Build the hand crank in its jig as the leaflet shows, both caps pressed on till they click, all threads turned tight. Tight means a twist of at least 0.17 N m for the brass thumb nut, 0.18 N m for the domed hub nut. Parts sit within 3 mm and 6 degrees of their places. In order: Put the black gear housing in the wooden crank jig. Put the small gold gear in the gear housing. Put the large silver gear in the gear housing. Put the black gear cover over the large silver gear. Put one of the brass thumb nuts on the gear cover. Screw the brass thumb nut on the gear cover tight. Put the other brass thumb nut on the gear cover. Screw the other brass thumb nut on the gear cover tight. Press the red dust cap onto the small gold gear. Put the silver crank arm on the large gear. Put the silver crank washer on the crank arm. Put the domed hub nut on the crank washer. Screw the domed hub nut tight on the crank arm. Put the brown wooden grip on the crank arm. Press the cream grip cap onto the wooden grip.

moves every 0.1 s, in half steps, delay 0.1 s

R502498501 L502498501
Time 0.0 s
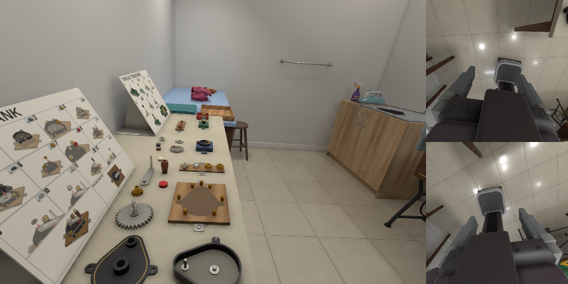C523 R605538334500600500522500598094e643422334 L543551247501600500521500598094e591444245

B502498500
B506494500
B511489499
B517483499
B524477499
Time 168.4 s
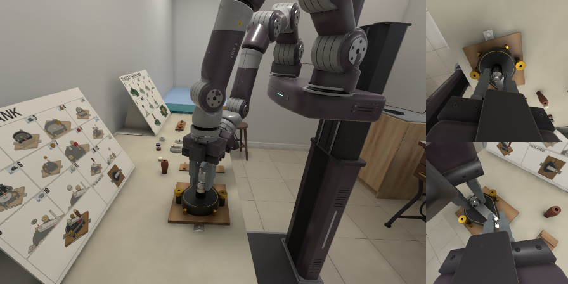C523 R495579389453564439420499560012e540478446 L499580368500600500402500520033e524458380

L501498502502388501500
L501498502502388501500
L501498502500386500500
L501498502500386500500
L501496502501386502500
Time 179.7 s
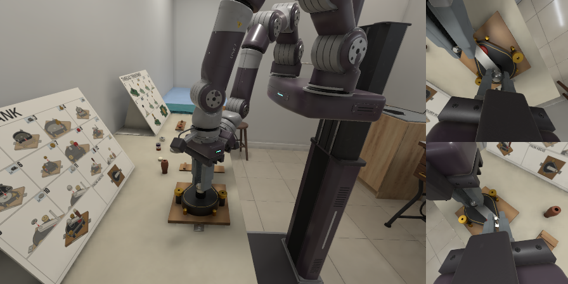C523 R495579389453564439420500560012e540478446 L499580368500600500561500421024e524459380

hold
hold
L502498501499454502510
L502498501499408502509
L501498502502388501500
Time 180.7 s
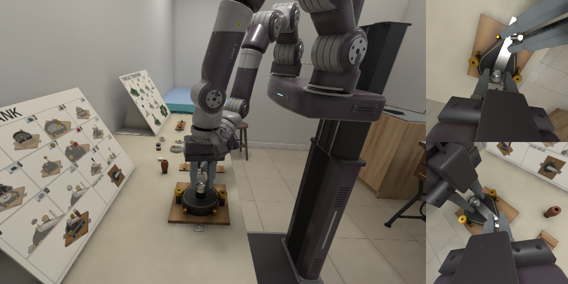C523 R495579389453564439420500560012e540478446 L499580368499600500591501542033e524459380

L502498501502386501500
L501498502502386501500
L501496502502388501500
L501496502500386500500
L502498501500386500500
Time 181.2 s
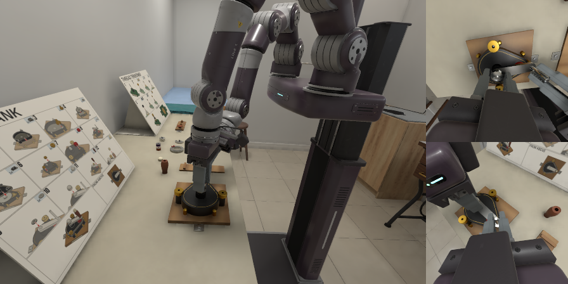C523 R495579389453564439420499560012e540478446 L499580368499600500510500599033e524459380

L501498502502386501500
L501498502502386501500
L501498502502386501500
L501498502502386501500
L502498501502386501500
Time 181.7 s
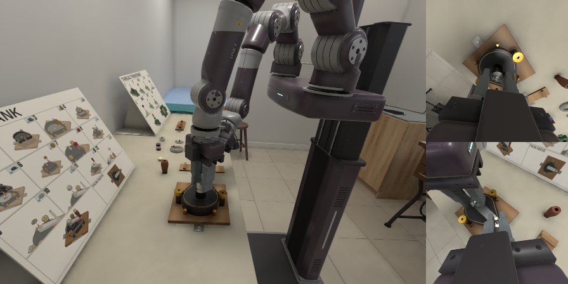C523 R495579389453564439420499560012e540478446 L499580368500600500419500559033e524459380

L502498501502386501500
L503498503502386501500
L503498503500386500500
L501496502500386500500
L501496502502386501500
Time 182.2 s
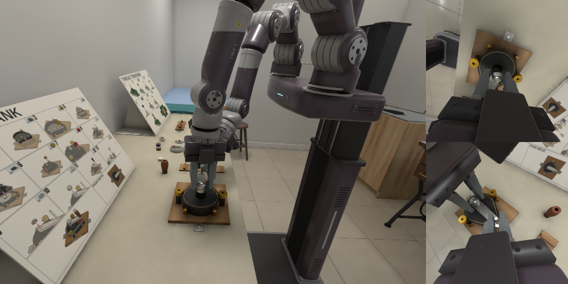C523 R495579389453564439420499560012e540478446 L499580368500600500409500459033e524459380

L501498502502386501500
L502498501500388500500
L502498501500386500500
L501498502500386500500
L501498502500394500500
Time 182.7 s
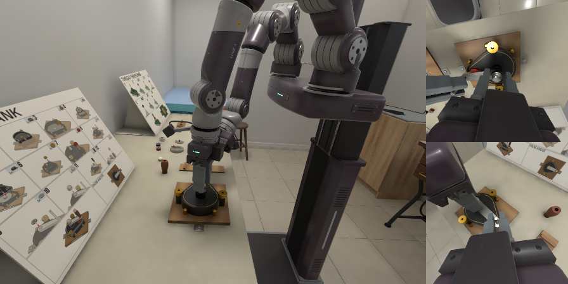C523 R495579389453564439420499560012e540478446 L499580368500600500489500401033e524459380

L501498502499434502500
L501498502499474502500
hold
hold
L502496501500546500467
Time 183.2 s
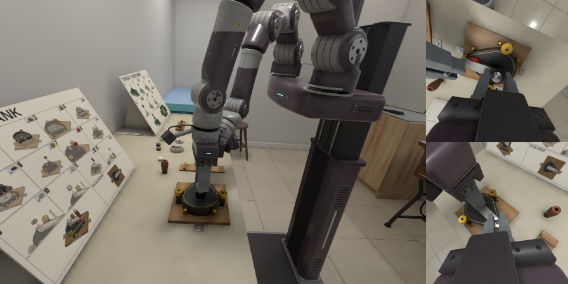C523 R495579389453564439420499560012e540478446 L499580368499600500519500402033e524459380

L502496501498592499500
L501498502498612499500
L501498502498616499500
L501498502500614500500
L501498502500614500500
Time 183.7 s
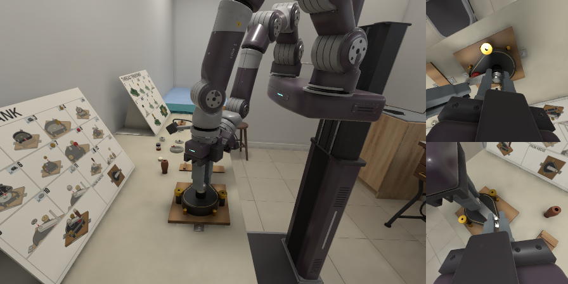C523 R495579389453564439420499560012e540478446 L499580368500600500431500427024e524459380

L501498502500614500500
L501498502498614499500
L502498501498614499500
L502498501500614500500
L502498501500614500500
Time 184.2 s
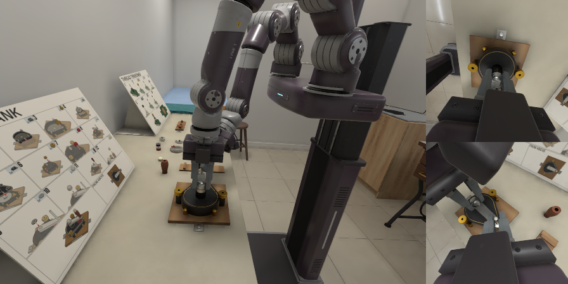C523 R495579389453564439420500560012e540478446 L499580368500600500402500522024e524459380

L502498501498614501500
L502498501498614501500
L502498501498616499500
L502498501498614499500
L503498503498612501500
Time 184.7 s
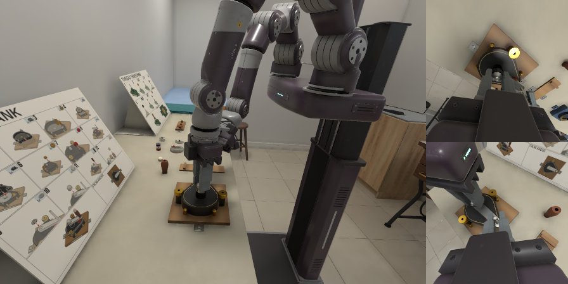C523 R495579389453564439420500560012e540478446 L498580368500600501470499595024e524459380

L504498501498614501500
L504498501498614499500
L502498501498614499500
L502498501498612499500
L502498501498612499500
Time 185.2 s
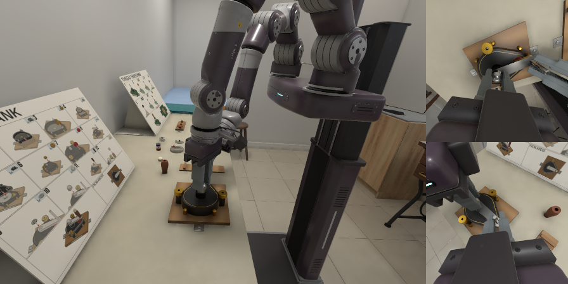C523 R495579389453564439420500560012e540478446 L498580368500600501568500574024e524459380

L502498501498612499500
L502498501498614501500
L502498499498614501500
L502498499498614501500
L502498499498614499500
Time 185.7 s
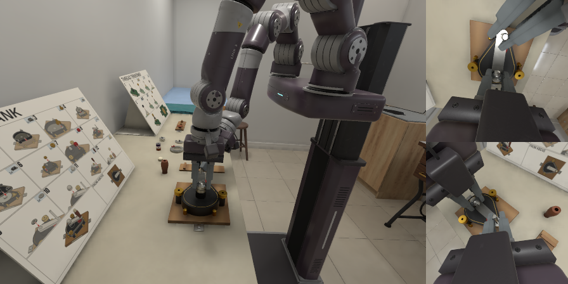C523 R495579389453564439420500560012e540478446 L499580368500600500598500480024e524459380

L502498501498614499500
L502498501498608501500
L502498501499566502500
L500498500500526500500
L500498500500504500500
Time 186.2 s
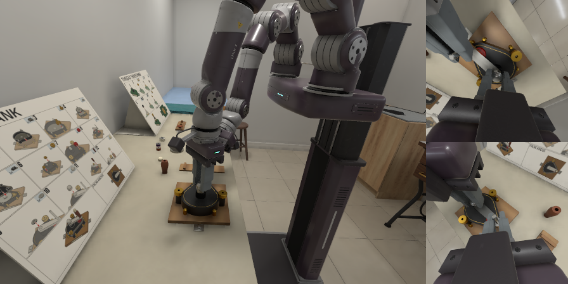C523 R495579389453564439420500560012e540478446 L499580368500600500560500420024e524459380

hold
hold
L502496501499454502510
L502496501499408502509
L502498501500386500500
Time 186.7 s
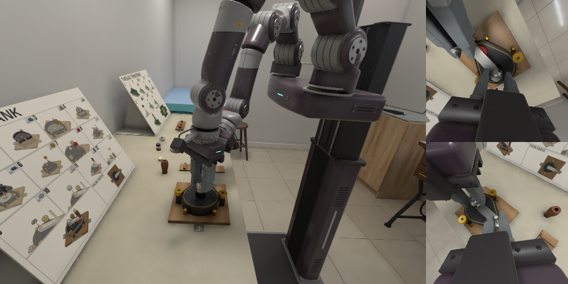C523 R495579389453564439420500560012e540478446 L499580368499600500582501443034e524459380

L501498502502388501500
L501498502502386501500
L501498502500388500500
L501498502500388500500
L501498502502388501500
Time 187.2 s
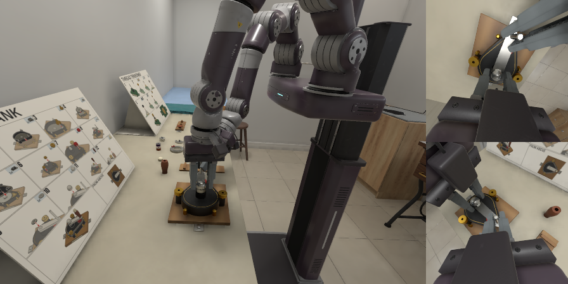C523 R495579389453564439420499560012e540478446 L498580368499600500591501541033e524459380

L503498503502388501500
L504498501502388501500
L502498501502390501500
L501498502502388501500
L501498502500386500500
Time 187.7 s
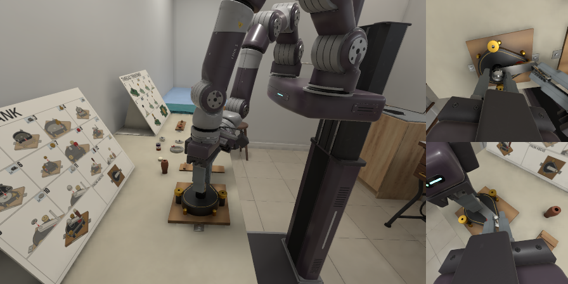C523 R495579389453564439420499560012e540478446 L499580368499600500512500599033e524459380

L501498502500388500500
L501498502502388501500
L501498502502388501500
L502496501502388501500
L501496502502388501500
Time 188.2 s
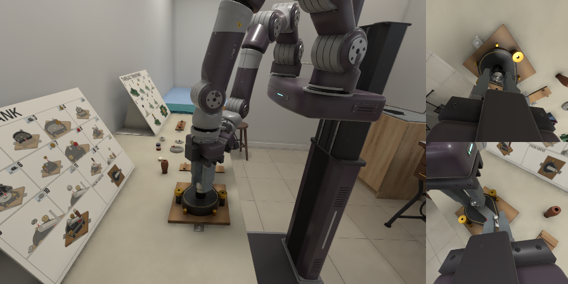C523 R495579389453564439420499560012e540478446 L499580368500600500421500561033e524459380

L501498502502388501500
L501498502502388501500
L502498501500388500500
L502498501500386500500
L503498503502386501500
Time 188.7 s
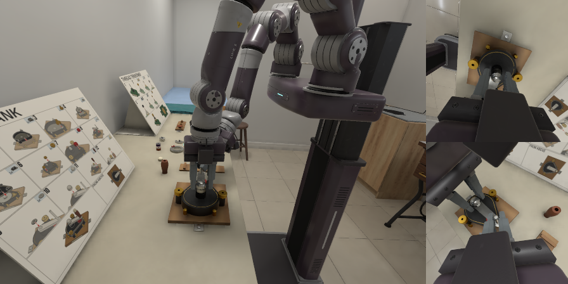C523 R495579389453564439420499560012e540478446 L499580368500600500407500464033e524459380

L501498502502388501500
L501498502500390500500
L501498502500398500500
L503496503500432500500
hold
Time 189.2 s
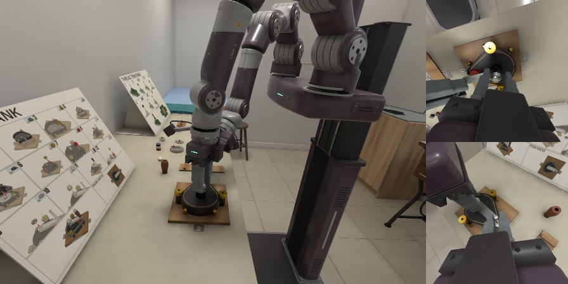C523 R495579389453564439420499560012e540478446 L499580368500600500470500405033e524459380

hold
hold
L501498502499546502467
L501498502498592501500
L502498501498610499500
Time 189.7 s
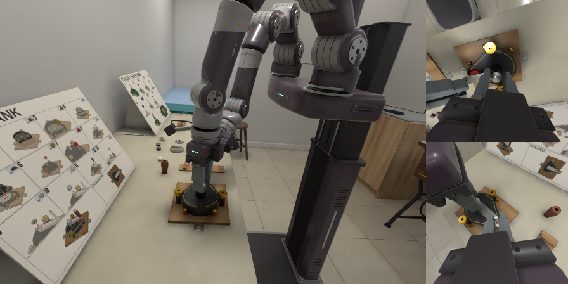C523 R495579389453564439420499560012e540478446 L499580368499600500443500418025e524459380

L502498501498612499500
L501498502500612500500
L501498502498612499500
L501498502498614499500
L501498502498612499500
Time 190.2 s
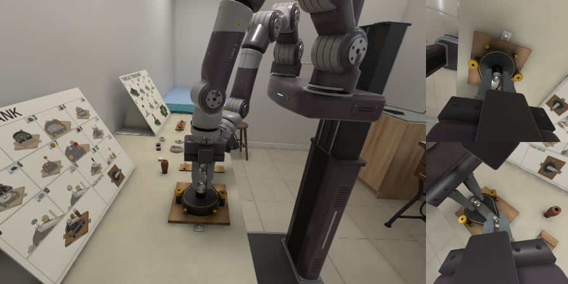C523 R495579389453564439420500560012e540478446 L499580368500600500400500507024e524459380

L501498502500612500500
L503500503500614500500
L503500503498612499500
L504500501498612499500
L504500501498612499500
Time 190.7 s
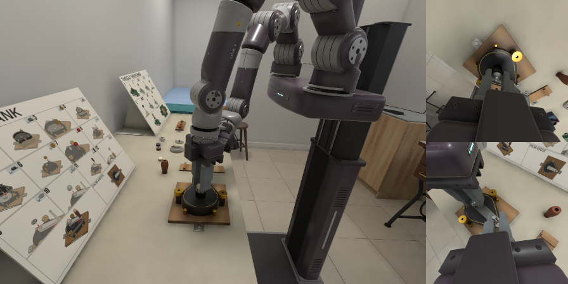C523 R495579389453564439420500560012e540478446 L498580368500600500455500589024e524459380

L504500501498606499500
L504500501498582499500
L504500501500554500500
L504500501500540500500
L504498501498538499500
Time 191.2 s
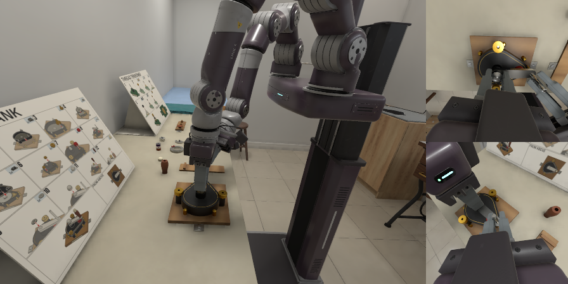C523 R495579389453564439420500560012e540478446 L498580368499600500520500598024e524459380

L504498501498538499500
L504500501500542500500
L504498499500568500500
L504498499498596499500
L504498499496610499500
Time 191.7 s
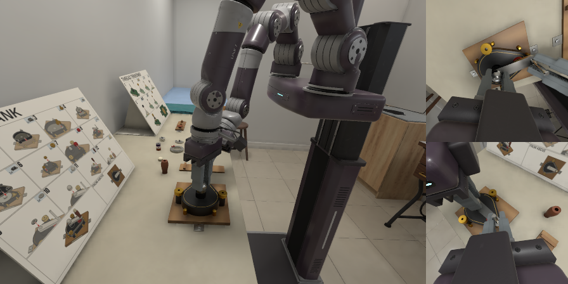C523 R495579389453564439420499560013e540478446 L498580369499600501568500573024e524459380

L504498499496608499500
L502498499498584501500
R502498501 L501498502500488500500
hold
hold
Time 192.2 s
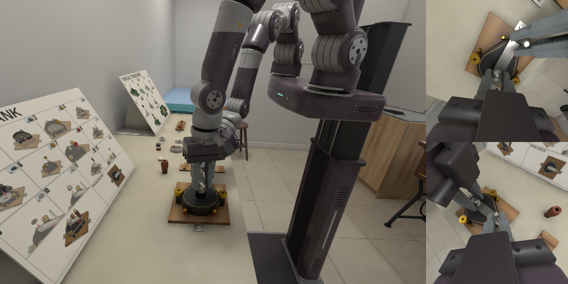C523 R495579388453564439420500561012e540478446 L499580368500600500589500546025e524459380

hold
hold
L502498501500546500500
L502498501500584500500
L504498501500566500500
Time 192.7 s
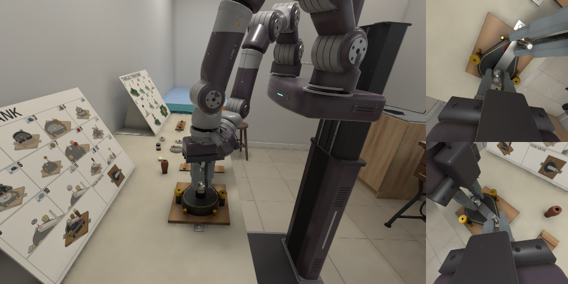C523 R496579388454564439420500560013e540478446 L498580368500600501598500517025e524459380

L504498501499526502500
hold
hold
L503498503498546499500
L503498503498584499500
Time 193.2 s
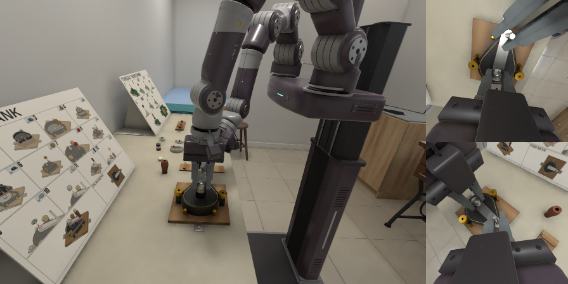C523 R495579389454564439420500560013e540478446 L498580368499600500600501495025e524459380

L505498503500566500500
hold
hold
hold
L504498501498548499500
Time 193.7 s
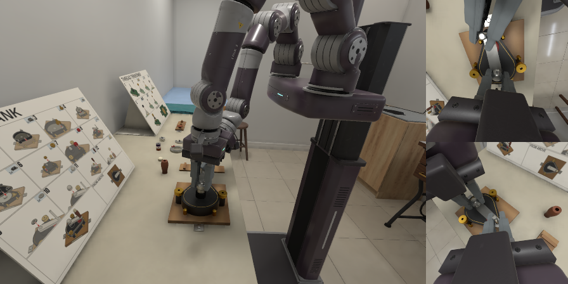C523 R495579388453564439420499560012e540478446 L499580368499600501594501467025e524459380

L504498501498586499500
L503498503498568499500
hold
hold
hold
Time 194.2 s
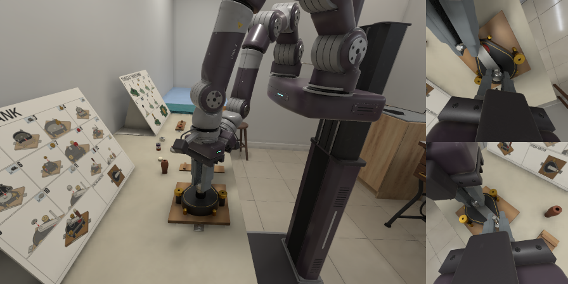C523 R496579388453564439420500560012e540478446 L498580368499600500573501432024e524459380

R501498502 L501498502500500500500
hold
hold
hold
R501498502500500500518 L501498502500500500511
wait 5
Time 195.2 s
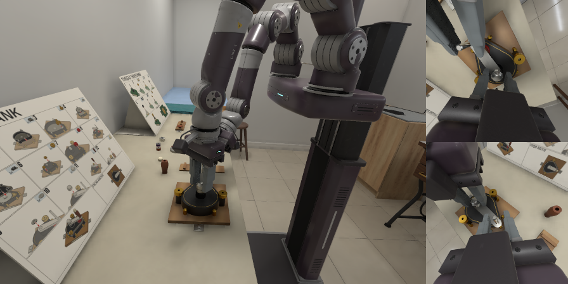C523 R495579389453564439420500560030e540478446 L498581368499600500573501432035e524459380

R512476518 L504478501500504500500
R519456538 L504454501
R509456567508508494500 L504432501
R490472592518514486500 L505424503
R473486609524520480500 L501432502
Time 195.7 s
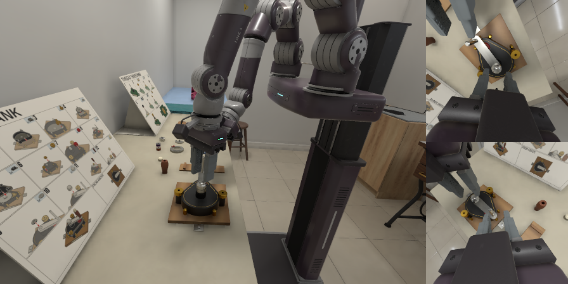C523 R497571401454570445423500564030e540466452 L499568368499600500572501431035e529449382

R466496613525524476500 L499450502
R471498616526526472500 L500474500
R478494620526526472500 L502490501
R488490621526526472500
R498484624525526469500
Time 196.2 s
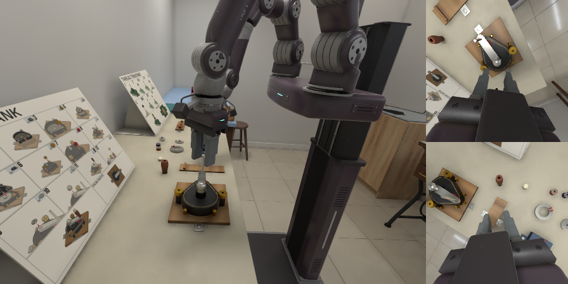C523 R491570431464589472439501579030e534455464 L499562368499600501572501431035e532445383

R509478622523524467500
R514474624523524467500
R521470622520526466500
R527466615520526466500
R529468593516520471500
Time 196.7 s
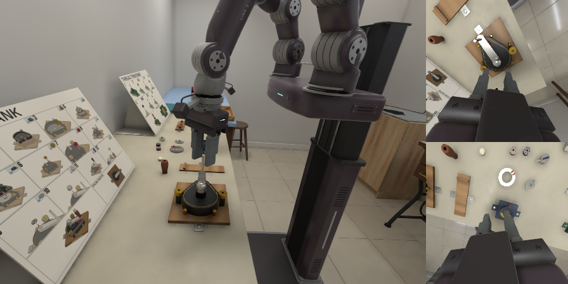C523 R495563460489599494458501591030e532445478 L499562368500600501572501431035e532445383

R524474571513516476500
R516484540508510486500
hold
hold
hold
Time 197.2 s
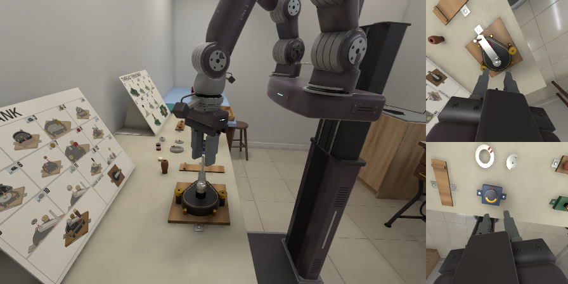C523 R499560469500600500465500594030e532442482 L499562368499600500572501431035e532445383

L486498521500476500505
L470500544500450500500
L454500564500430500500
L444502576502418501500
L441502580502410501500
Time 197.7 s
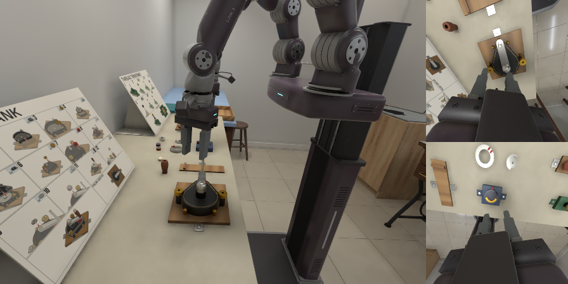C523 R498560469500600500465500594030e532442482 L490562380500600500596500471040e527447391

L441502580502410501500
L442500578502410501500
L442502578502410501500
L441508580502410501500
L442518578502412501500
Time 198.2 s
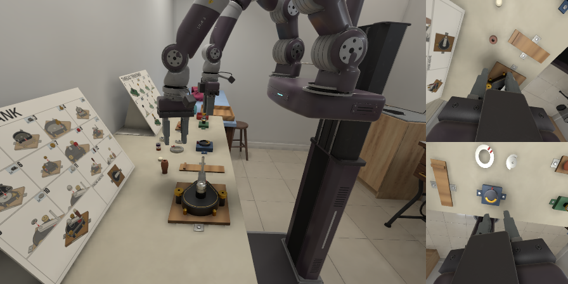C523 R499560469500600500465500594030e532442482 L474564400500600500586500551040e519453403

L449544567502422501500
L461568552502440501500
L477574531501464502500
L493562512501486502500
L501534502501496502500
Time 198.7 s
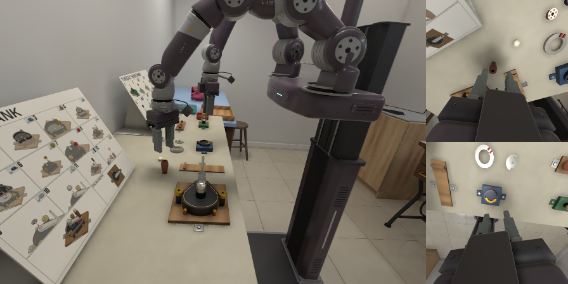C523 R498560470500600500465500594030e532442482 L465579412501600500555500584040e511470410

L502510501
hold
hold
hold
hold
L502498499
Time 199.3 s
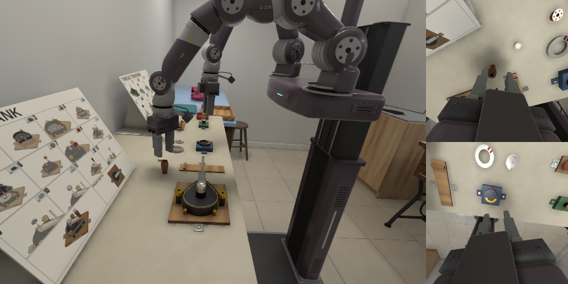C523 R498560470500600500465500594030e532442482 L464581412500600500554500584040e510471410

hold
L502498499
hold
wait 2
L508514486500496500500
L513532475500494500500
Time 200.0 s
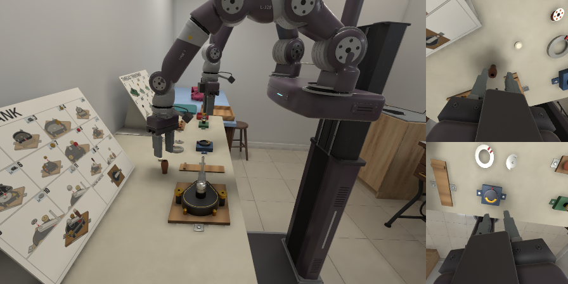C523 R498560470500600500465500594030e532442482 L464581411500600500554500584040e510471409

L512546480
L506546493
L502528501
hold
L502498501
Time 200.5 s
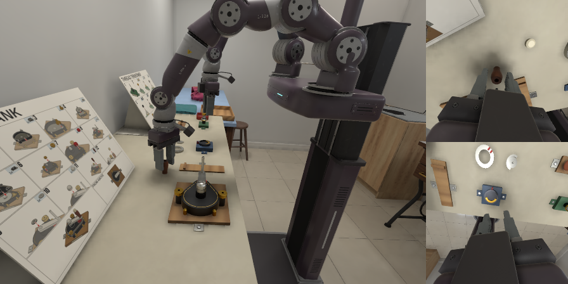C523 R498560469500600500465500594030e532442482 L466591408501600500552499585040e509478407

hold
L502498501500498500460
hold
hold
hold
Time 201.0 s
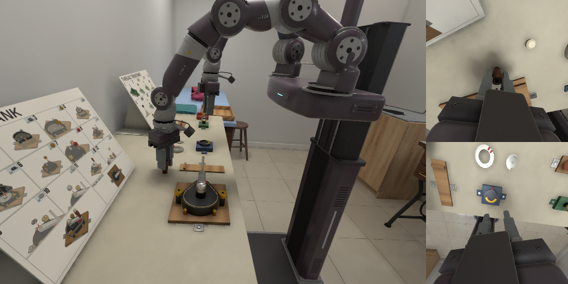C523 R498560470500600500465500594030e532442482 L466591408501600500551499586022e509478407

hold
hold
L502472501
L502446501
L502420501
L504406499
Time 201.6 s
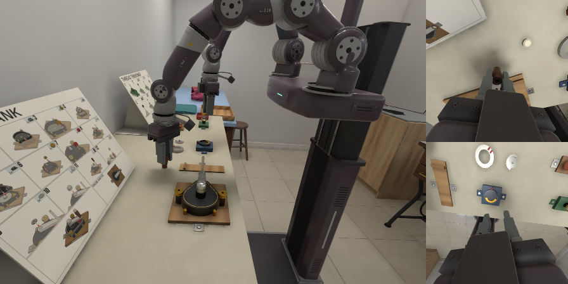C523 R498560470500600500465500594030e532442482 L466581408500600500551500586022e511470407

L514402493498498499500
L526404486498494499500
L546420475499486498500
L566442464499480498500
L581466453499476498500
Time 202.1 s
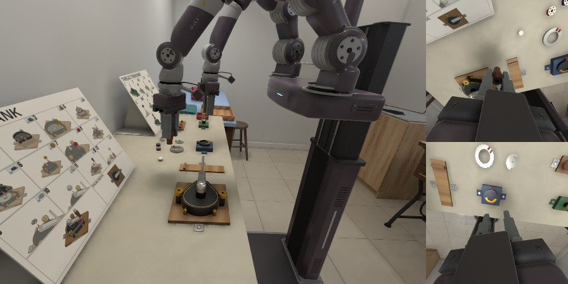C523 R499560470500600500465500594030e532442482 L475560403499600499544501590022e521450405

L588484449499474498500
L588498449499474498500
L586504451498474499500
L569512460498478499500
L548518474499486498500
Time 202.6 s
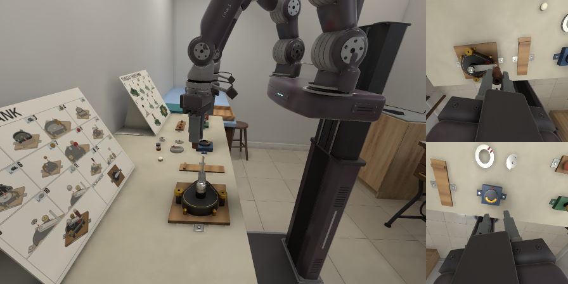C523 R499560469500600500465500594030e532442482 L495559390499600499522501597022e531442397

L526514486499492498500
hold
L504498501
hold
hold
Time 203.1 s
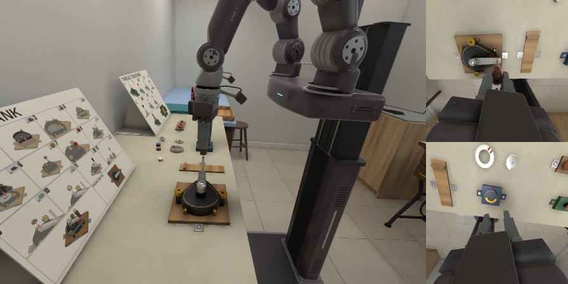C523 R498560469500600500465500594030e532442482 L498561388500600498519502598022e531442396

L503504503
L505508503499500502500
L505508503
L503508503501500504500
L504510501
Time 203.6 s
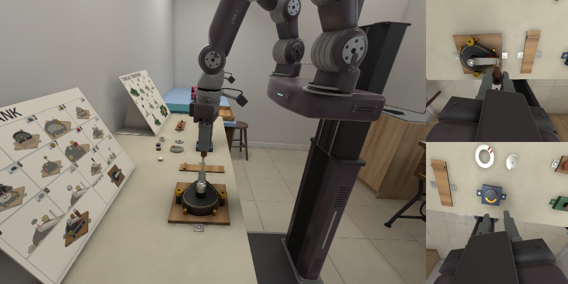C523 R498560469500600500465500594030e532442482 L499563389499600498519502598022e531443396

L504510501
L504512501
L502498501500500500500
hold
hold
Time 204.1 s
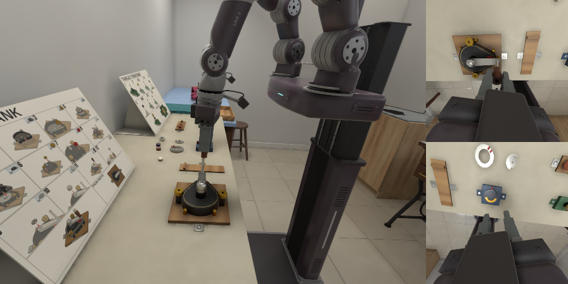C523 R498560469500600500465500594030e532442482 L499564389498600498519502598022e531444396

hold
hold
hold
hold
L502496501499500498500
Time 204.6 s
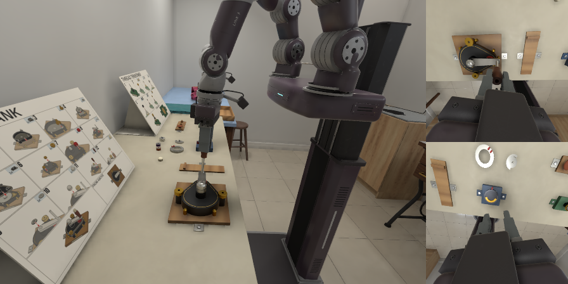C523 R499560470500600500465500594030e532442482 L499563389498600498519502598022e531444396

L504494501
L503496503
L501502502499500502500
L502508501
L502508501
